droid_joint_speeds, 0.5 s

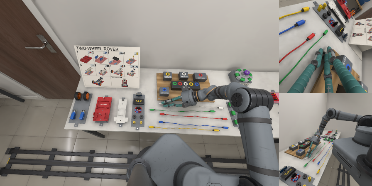R joints 47 -88 72 82 50 66 -77, 321 324 21, -53 56 -64, -44 46 77, 20. Torso joints 771. Base. Camera -18 215 785, 31 34 -89, 74 -68 0

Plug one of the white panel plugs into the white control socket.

[0.00, 0.00, 0.01, 0.00, 0.01, 0.00, -0.01, 1.00, 0.000, 0.000, 0.000, 0.000]
